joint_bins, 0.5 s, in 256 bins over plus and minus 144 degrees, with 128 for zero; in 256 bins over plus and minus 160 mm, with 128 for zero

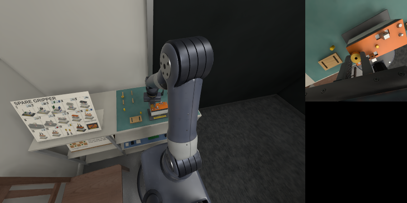R joints -6 29 103 1 48 17, 436 50 131, 0 0 -100, -20 -98 0, 22. Torso joints 514. Base. Head -13 52. Camera 14 151 732, 60 -15 -79, -23 -97 1

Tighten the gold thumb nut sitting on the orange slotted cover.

128 128 128 128 128 183 0 128 128 128 128 128 128
